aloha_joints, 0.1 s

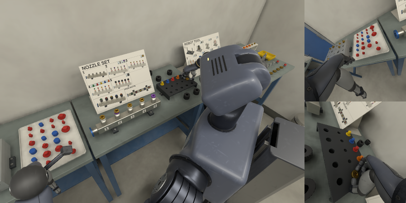R joints 88 105 -102 90 118 -48 -48, 383 -601 35, 0 0 -100, 95 32 0, 15, tips 17 24 106, 18 65 107, 7 43 74, -10 40 66, -21 39 59. L joints 23 65 4 121 63 -93 26, 471 389 168, 0 0 -100, -100 0 0, 96, tips 15 12 123, 21 -106 124, 4 -106 125, -13 -107 122, -28 -104 102. Torso joints 645. Base. Camera 56 359 761, 39 -60 -70, -83 -56 1
[0.395, 1.127, 0.074, 2.110, 1.102, -1.628, 0.453, 1.00, 0.015, 0.012, 0.123, 0.021, -0.106, 0.124, 0.004, -0.106, 0.125, -0.013, -0.107, 0.122, -0.028, -0.104, 0.102, 1.543, 1.833, -1.784, 1.564, 2.059, -0.831, -0.837, 0.15, 0.017, 0.024, 0.106, 0.018, 0.065, 0.107, 0.007, 0.043, 0.074, -0.010, 0.040, 0.066, -0.021, 0.039, 0.059, 0.645, 0.000, 0.000, 0.000]

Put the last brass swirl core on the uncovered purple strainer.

[0.397, 1.126, 0.072, 2.110, 1.102, -1.629, 0.453, 1.00, 0.015, 0.012, 0.123, 0.021, -0.106, 0.124, 0.004, -0.106, 0.125, -0.013, -0.107, 0.122, -0.028, -0.104, 0.102, 1.543, 1.833, -1.786, 1.563, 2.059, -0.830, -0.837, 0.10, 0.017, 0.028, 0.105, 0.018, 0.062, 0.106, 0.007, 0.043, 0.071, -0.010, 0.040, 0.063, -0.021, 0.039, 0.056, 0.645, 0.000, 0.000, 0.000]
